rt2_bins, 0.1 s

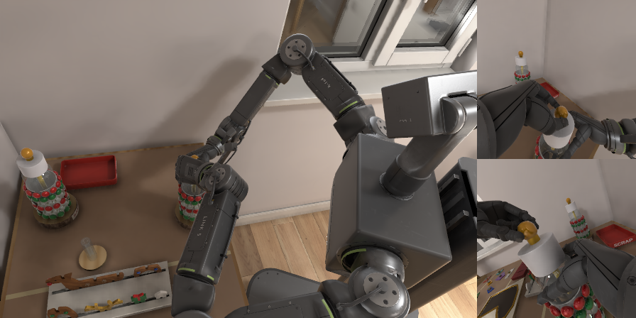R 488 -61 187, -23 91 -34, 97 25 1, 66, tips 12 -2 106, 18 76 106, 3 77 105, -10 78 102, -24 89 84. L 492 -59 274, 10 -74 -66, -99 -13 -1, 10, tips 14 -23 104, 13 -53 105, 6 -38 52, -9 -36 47, -19 -35 43. Base. Camera 322 464 915, 7 -66 -74, -96 -26 14

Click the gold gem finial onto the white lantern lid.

0 128 128 128 128 128 128 93 128 123 127 129 133 128 128 130 128 128 128 128 128 128 128 128 128 124 128 128 128 255 127 140 136 125 117 136 128 128 128 128 128 128 128 128 128 128 128 128
